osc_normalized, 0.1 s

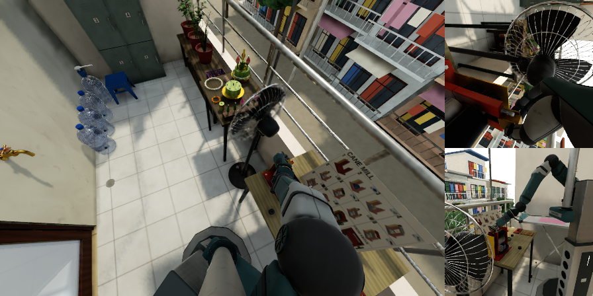R -4 662 201, 48 61 -64, -82 57 -7, 19, tips 15 29 124, 21 63 125, 5 63 126. Base. Head 125 61. Camera -98 227 895, -28 40 -87, 82 57 0

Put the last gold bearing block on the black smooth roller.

[0.000, 0.001, -0.012, 0.000, 0.000, 0.000, 0.91, 0.008, 0.004, -0.005, 0.000, 0.000, 0.000, 0.000, 0.000, 0.000, 0.000, 0.000, 0.000, 0.000, 0.000]
